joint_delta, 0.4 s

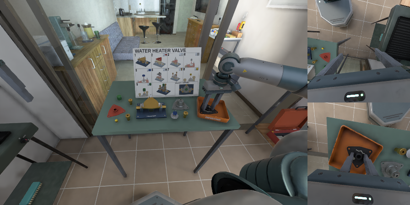R joints 100 86 -95 123 -87 93 -124, 425 -489 20, 0 0 -100, 33 94 0, 41. L joints 131 50 -109 103 117 -97 50, 542 314 236, 0 0 -100, 0 100 0, 128. Torso joints 576. Camera 131 -32 467, 68 -28 -68, -38 -93 0

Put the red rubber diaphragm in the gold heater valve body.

R536477544493550564504504
